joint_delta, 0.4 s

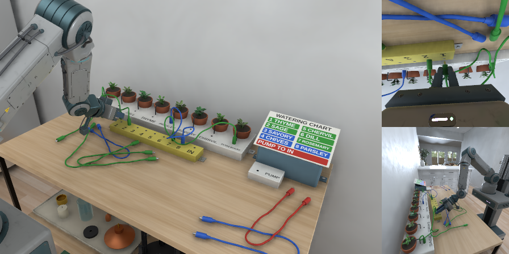R joints 6 52 31 112 -146 46 142, 685 151 65, 83 1 -56, -1 100 1, 13. Torso joints 427. Base. Camera -76 -588 625, 75 42 -51, 51 -86 4

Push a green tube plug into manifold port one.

R499528499493480517510488 B500500500
